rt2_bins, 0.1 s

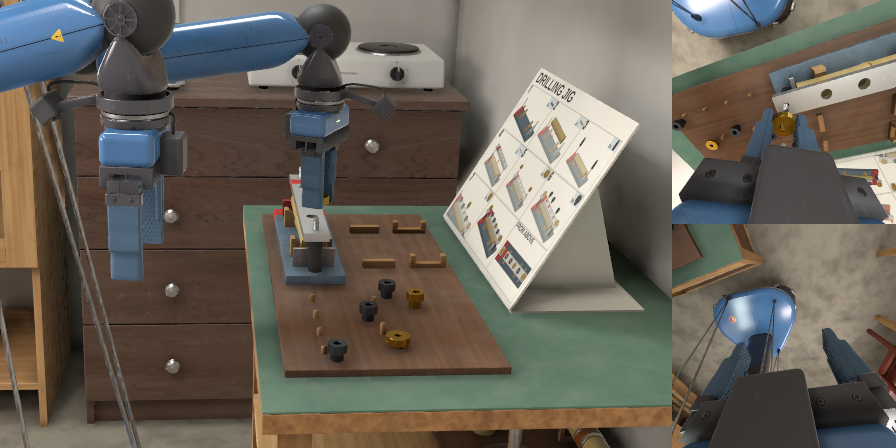R 244 -233 948, 0 0 -100, 0 -100 0, 94. L 402 208 877, 0 0 -100, 35 94 0, 29. Base. Camera 445 -1202 1295, -1 95 -31, 100 2 4

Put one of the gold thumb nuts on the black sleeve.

0 128 128 128 128 128 128 0 128 129 126 128 128 135 255 128 128 128
